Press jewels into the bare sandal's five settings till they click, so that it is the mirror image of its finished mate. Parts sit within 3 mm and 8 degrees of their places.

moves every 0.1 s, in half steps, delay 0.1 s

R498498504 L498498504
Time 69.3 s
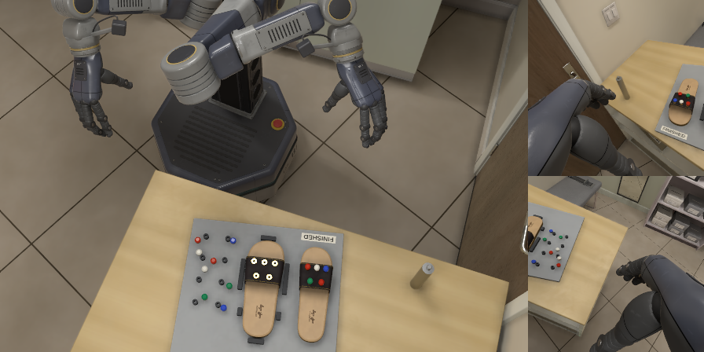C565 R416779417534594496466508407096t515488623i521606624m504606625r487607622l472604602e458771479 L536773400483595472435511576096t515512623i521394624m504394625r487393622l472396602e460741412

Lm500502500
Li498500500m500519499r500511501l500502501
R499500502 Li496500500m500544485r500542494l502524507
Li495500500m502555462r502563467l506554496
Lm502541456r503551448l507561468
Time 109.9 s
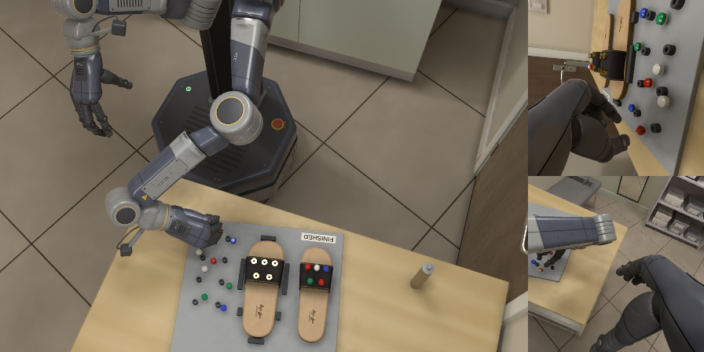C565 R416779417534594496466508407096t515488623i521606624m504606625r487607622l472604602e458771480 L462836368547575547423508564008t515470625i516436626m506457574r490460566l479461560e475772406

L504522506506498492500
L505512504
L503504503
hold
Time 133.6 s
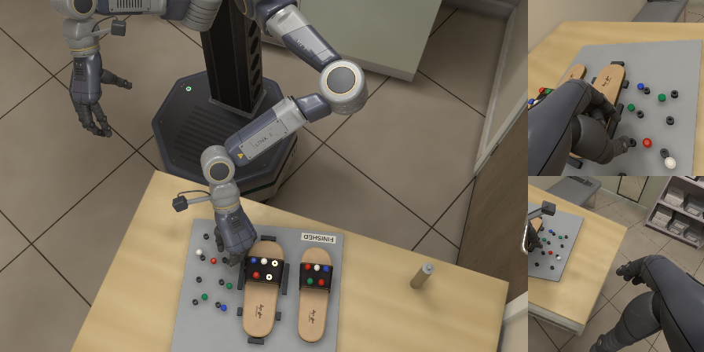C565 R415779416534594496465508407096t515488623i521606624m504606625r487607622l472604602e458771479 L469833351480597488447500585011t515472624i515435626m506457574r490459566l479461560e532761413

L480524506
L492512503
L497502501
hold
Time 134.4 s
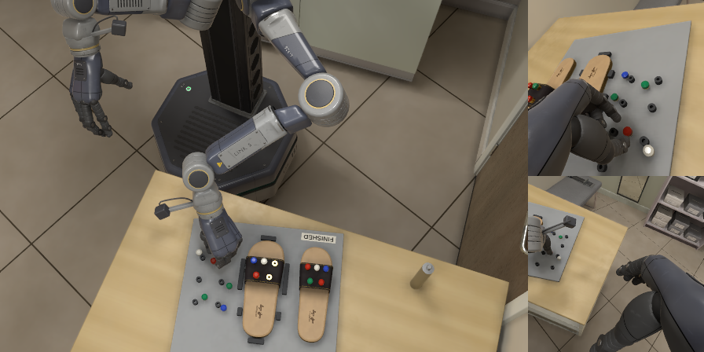C565 R416779417534594496466508407096t515488623i521606624m504606625r487607622l472604602e458771479 L463840352485598491447500585011t515472624i515435626m506457574r490459566l479461560e524763409

L496520500
L497516501
L499510502
L499504502
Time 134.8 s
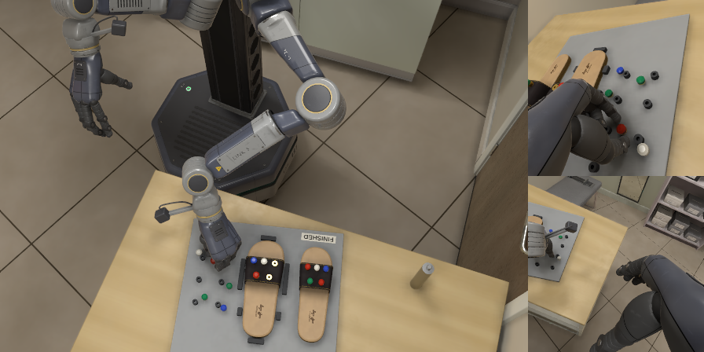C565 R416779417534594496466508407096t515488623i521606624m504606625r487607622l472604602e458771479 L462844351485598491447500585011t515472624i515435626m506457574r490459566l479461560e523767409

hold
hold
Lt500496500i500505500
Lt500495500i500506500
Lt500495500i500506500
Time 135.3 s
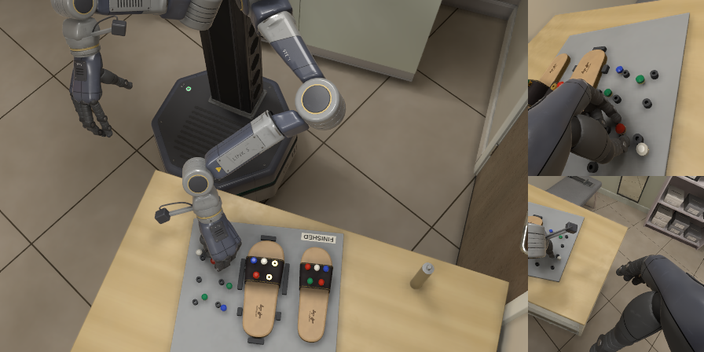C565 R416779417534594496466508407096t515488623i521606624m504606625r487607622l472604602e458771479 L462844351485598491447500585006t515469624i515438626m506457574r490459566l479461560e523767409

Lt500496500i501506500
Lt500500499i500503500
Lt500495498i501507497l500500499
Lt501489497i502511496m500500497r500500497l500500497
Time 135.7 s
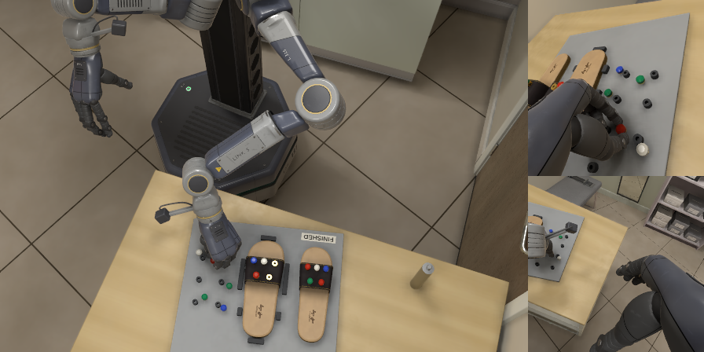C565 R416779417534594496466508407096t515488623i521606624m504606625r487607622l472604602e458771479 L462844351485598491447500585004t515468624i516442626m506457574r490459566l479461560e523767409

Lt501485496i502513495l501500497
L499496502m500500497r500500497
L504484502t501486495i502514495m500500497r500500497l501499498e503484499
L511468500m500500497l500500498
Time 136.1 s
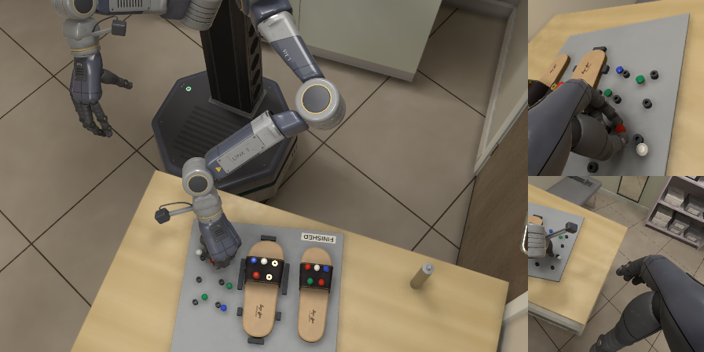C565 R416779417534594496466508407096t515488623i521606624m504606625r487607622l472604602e458771479 L462844351485598491447500585002t515466624i516442625m506457571r490460562l479461557e523767409

L528452497m500500497r500500497l500500498
L548444495t502486496m500500497r500500497l500500498
L569444494e554462526
L581446490m500500497r500499497l500499498e557464534
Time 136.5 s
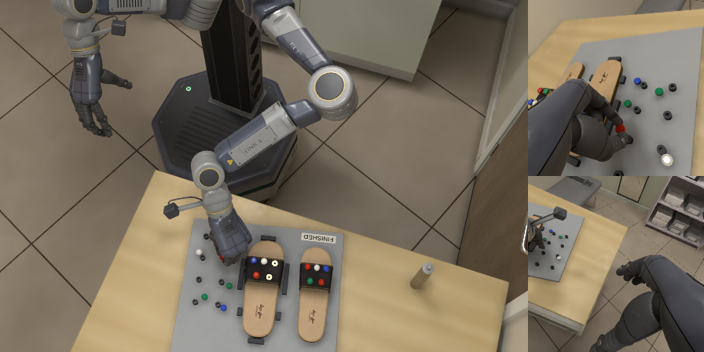C565 R416779417534594496466508406096t515488623i521606624m504606625r487607622l472604602e458771479 L473832350485598491447500585002t515466624i516442625m506456567r490460559l479460554e532758413

L591454488e560470542
L593468487m500500497l500499498e556478545
L581490490m500499498r499499499e543494537
L565506492e533500530
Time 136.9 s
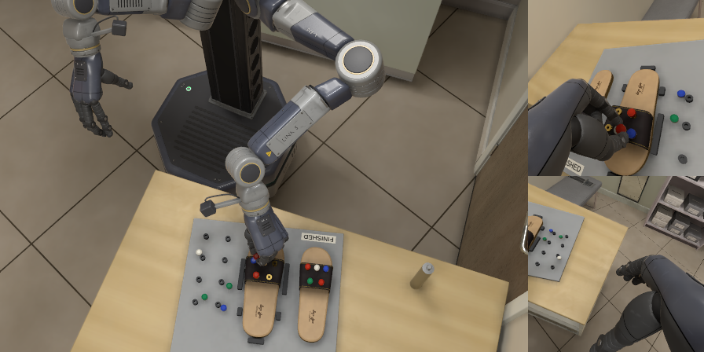C565 R416779417534594496466508406096t515488623i521606624m504606625r487607622l472604602e458770479 L492826347485598491447500585002t515466624i516442625m506456564r490459557l478459551e545753423

L539520496
L516522498
L504514502
L501504503
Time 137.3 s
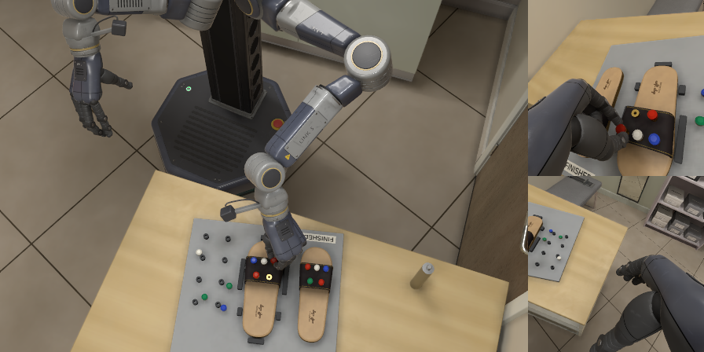C565 R415779417534594496466508407096t515488623i521606624m504606625r487607622l472604602e458771479 L498830346485598491447500585003t515466624i516442625m506455563r490458556l478459551e547755425

hold
hold
L499502502
L499504502
L499506502
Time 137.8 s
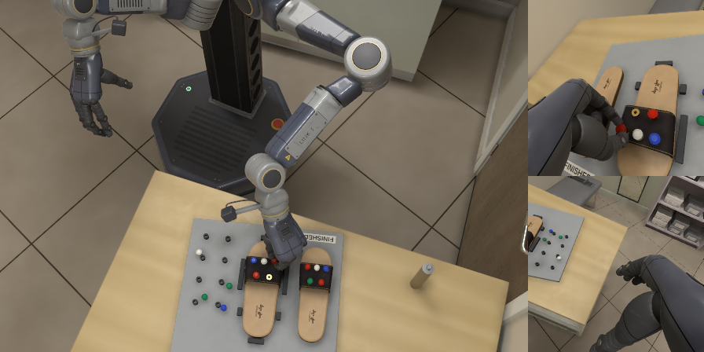C565 R416779417534594496466508407096t515488623i521606624m504606625r487607622l472604602e458771479 L498830346485598491447500585003t515466624i516442625m506455563r490458556l478459551e547756425

L501506503
L501506503
L499506502
L499504502
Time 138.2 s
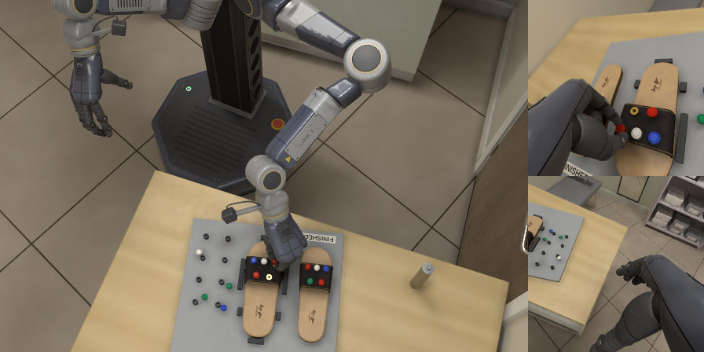C565 R416779417534594496466508407096t515488623i521606624m504606625r487607622l472604602e458771479 L498832346485598491447500585003t515466624i516442625m506455563r490458556l478459551e547757425

hold
hold
Lt501493498i501507498
L499498502t499500500i500501500
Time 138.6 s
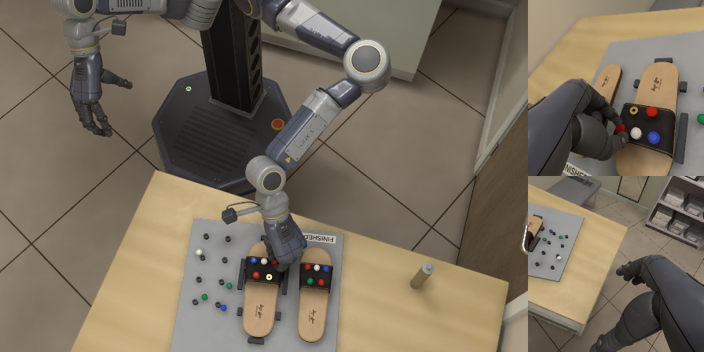C565 R416779417534594496466508407096t515488623i521606624m504606625r487607622l472604602e458771479 L498833346485598491447500585003t515466624i516442625m506455563r490458556l478459551e547757425

L499496502t500502500i500499500
L499492502t500503500i500497500
L495482502t500503500i499496500
L487472499t500504500i499494500m500500502r500501502l500501502
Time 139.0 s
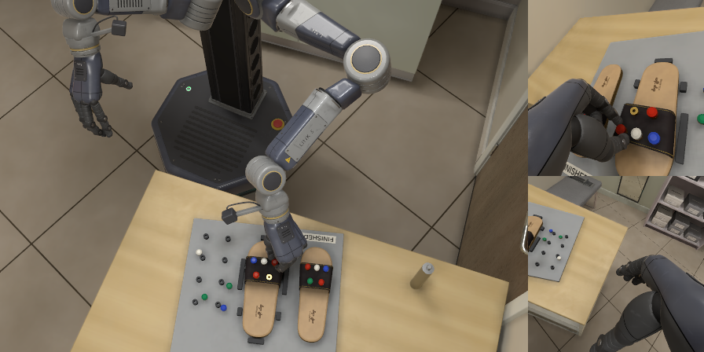C565 R416779417534594496466508407096t515488623i521606624m504606625r487607622l472604602e458771479 L498832346485598491447500585007t515469624i516440626m506455563r490458556l478459551e547757425

L465470491497496501500t500502500m500501505l501502503e477488479
L439476484497492503500m500501504r500501506l500501505e456494461
L418492477495484506500m500502505r500501504e440514449
L408510472491474511500m500502504l500500502e422526443
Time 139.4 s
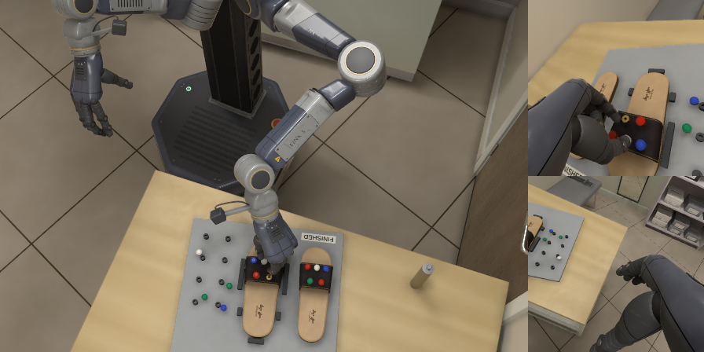C565 R416779417534594496466508407096t515488623i521606624m504606625r487607622l472604602e458770479 L489826343484598488443500582011t515472624i515434626m506456568r490460561l478461555e538756417

L403526472488470512500m500501504r500500502l501500502
L407532473488472512500r500500502
L420534477491478509500m500499502r500500502
L436534482493484506500r500500502l500500502
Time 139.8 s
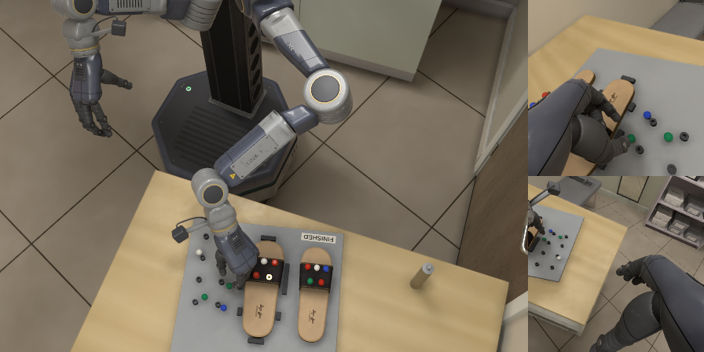C565 R415779416534594496465508407096t515488623i521606624m504606625r487607622l472604602e458771479 L470832336479595478429500570011t515472624i515434626m506458572r490460563l479461557e524763409

L456528487m500499502r500500502
L473522492499498502500r500500502e466514493
L488512497e480504495
hold
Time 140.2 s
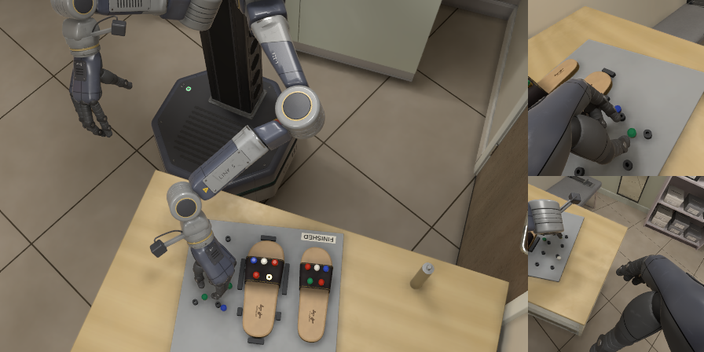C565 R416779417534594496466508406096t515488623i521606624m504606625r487607622l472604602e458771480 L459839332478594474423500564011t515472624i515434626m506457574r490460566l478461559e511768405

L499498502498500499500
hold
hold
L497504501
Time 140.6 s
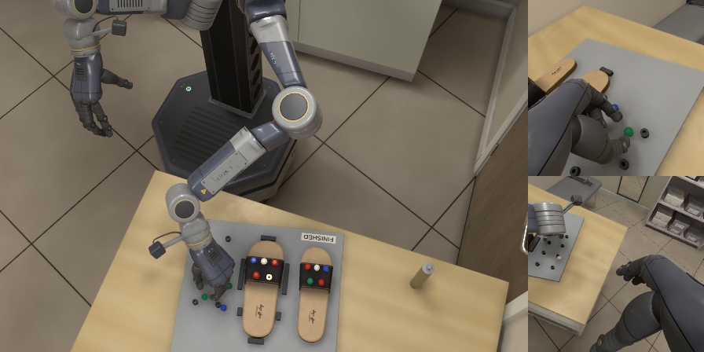C565 R416779417534594496466508406096t515488623i521606624m504606625r487607622l472604602e458771479 L459839332478594474423500564011t515472624i515434626m506457574r490460566l478461559e511769405

L496510498
L495516498
L495518498
L495516498
